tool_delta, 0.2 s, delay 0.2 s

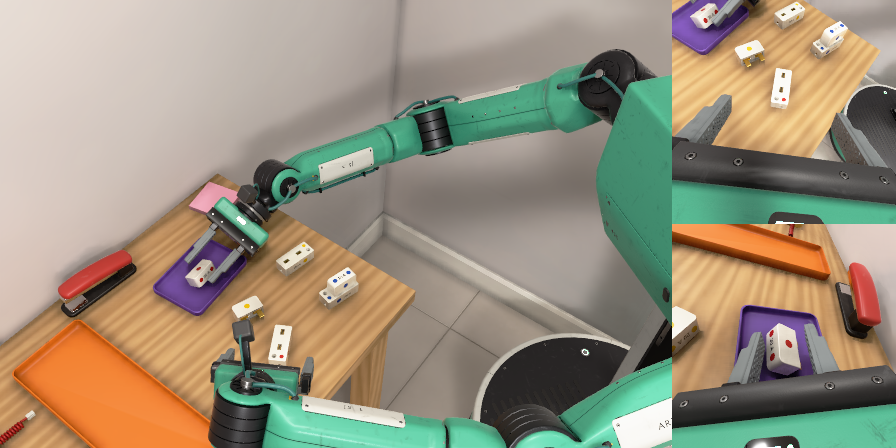R -229 1031 811, -63 37 -68, -77 -41 49, 44. L -91 957 573, 9 64 76, 99 0 -11, 110. Camera 1068, 1 75 66, 100 -1 0

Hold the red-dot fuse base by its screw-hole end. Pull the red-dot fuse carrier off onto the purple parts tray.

R524511456500500500499 L500500500
